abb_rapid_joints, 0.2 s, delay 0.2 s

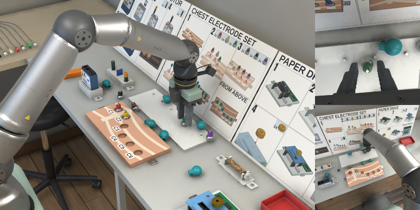R joints -1 37 2 84 -2 59 4, 625 30 875, 0 0 -100, 0 -100 0, 32. Torso joints 423. Camera -43 -967 1707, 42 73 -55, 86 -51 -2
MoveAbsJ [-1.5,37.1,2.2,84.3,-1.6,58.7,4.1], vmax, fine, tool0;
g_MoveTo 32.2;
Set_torso [422.9];

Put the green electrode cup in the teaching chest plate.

g_MoveTo 0.3;
